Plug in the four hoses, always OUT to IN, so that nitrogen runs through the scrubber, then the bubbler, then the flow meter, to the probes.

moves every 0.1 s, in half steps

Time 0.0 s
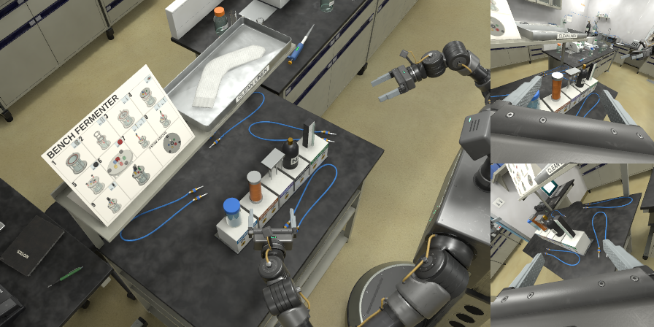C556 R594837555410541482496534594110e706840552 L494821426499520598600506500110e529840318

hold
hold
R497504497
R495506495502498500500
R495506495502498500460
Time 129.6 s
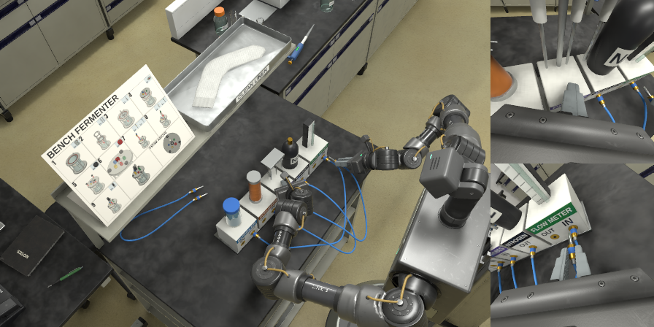C556 R559894513428559537563533570013e659846534 L506882488475561575595499533000e492834378

R443516438484498509500
R450520468488496506500
R461522489493498503500
R475520502496498501500
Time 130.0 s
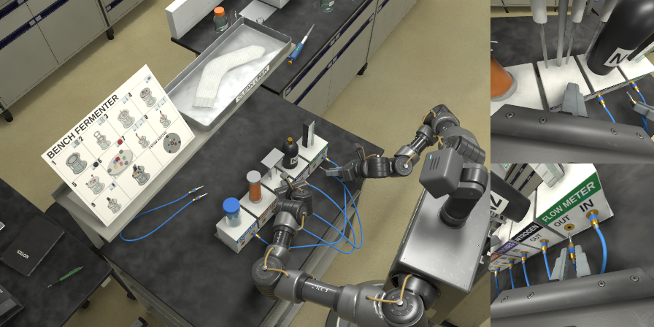C556 R550898507425558532561540569013e652855531 L506882488475561575595499533000e492834378

R484516507
R492510508
hold
hold
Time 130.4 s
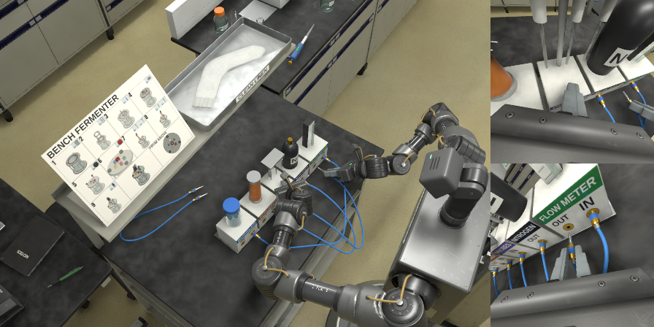C556 R549900508425559531560540569013e651853532 L506882488475561575595499533000e492834378

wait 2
R495502503
R493502505
R492504506
hold
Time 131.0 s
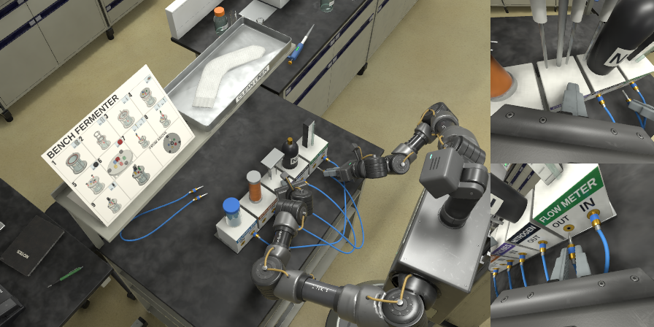C556 R548900508425559531560540569013e650853532 L506882488475561575595499533000e492834378

hold
hold
R493502503
R490504506
R485504511498500498500
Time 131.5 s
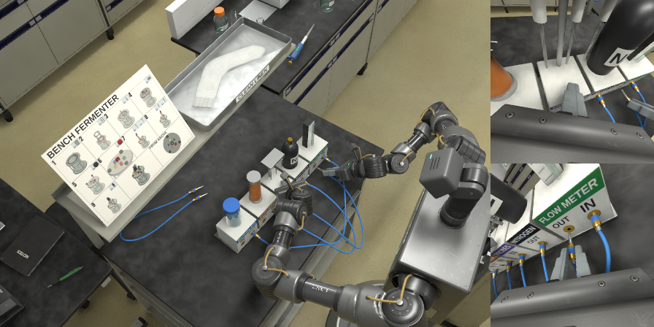C556 R548900509425559531560540569013e650853533 L506882488475561575595499533000e492834378

R482504514
R482502516
R482504514
R485502513
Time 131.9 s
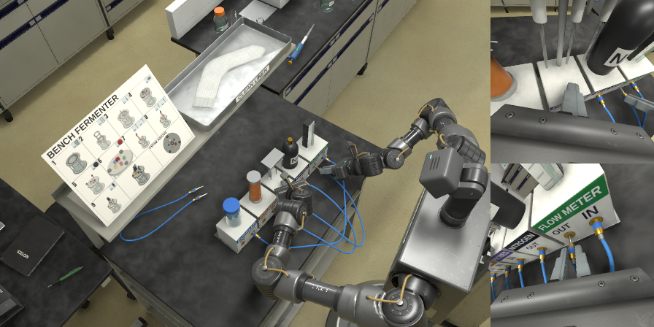C556 R544900511426559531561540569013e648850535 L506882488475561575595499533000e492834378

R488502509
R492502508
Re494492507
hold
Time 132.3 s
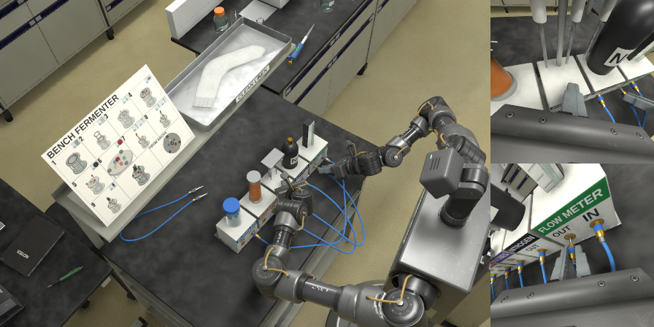C556 R544900512426560531560540569013e647849536 L506882487475561575595499533000e492834378

hold
hold
R485502513
R477502521
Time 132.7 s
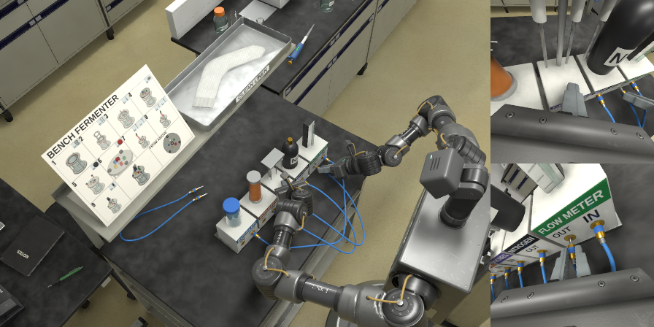C556 R543900513426560531561540569013e646848536 L506882487475561575595499533000e492834378

R471502526
R471502526
R469502530500500502500
R468504532
